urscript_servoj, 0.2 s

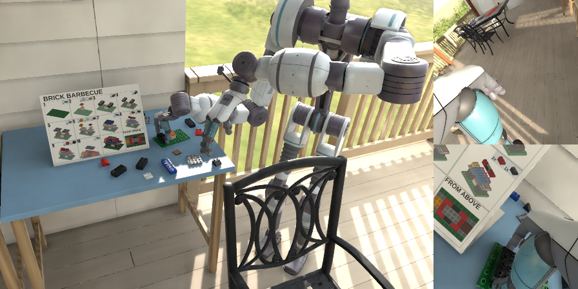R joints 10 8 27 110 -31 -106 73, 400 -593 813, -1 -1 -100, -35 -94 1, 37, tips 21 19 153, 21 96 154, 9 56 78. L joints 107 18 -99 102 -123 80 -90, 682 -126 1127, 0 0 -100, -100 0 0, 119, tips 21 13 152, 30 -130 154, 6 -130 154. Torso joints 551. Base. Camera 1585 393 1803, -72 -42 -56, -54 84 7
servoj([0.1712, 0.1452, 0.4792, 1.9255, -0.5408, -1.8488, 1.2658]) # right
rq_move(177) # right
set_thumb([0.021, 0.019, 0.153]) # right
set_index([0.021, 0.096, 0.154]) # right
set_middle([0.009, 0.056, 0.078]) # right
servoj([1.8614, 0.3132, -1.7205, 1.7872, -2.1555, 1.3983, -1.5752]) # left
rq_move(0) # left
set_thumb([0.021, 0.013, 0.152]) # left
set_index([0.030, -0.130, 0.154]) # left
set_middle([0.006, -0.130, 0.154]) # left
set_torso([0.551])
set_base([0.000, 0.000, 0.0000])

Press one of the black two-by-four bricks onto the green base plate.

servoj([0.1716, 0.1446, 0.4809, 1.9206, -0.5358, -1.8441, 1.2665]) # right
rq_move(209) # right
set_thumb([0.023, 0.041, 0.149]) # right
set_index([0.024, 0.074, 0.150]) # right
servoj([1.8620, 0.3119, -1.7201, 1.7855, -2.1549, 1.3986, -1.5761]) # left
set_base([0.000, 0.000, -0.0004])
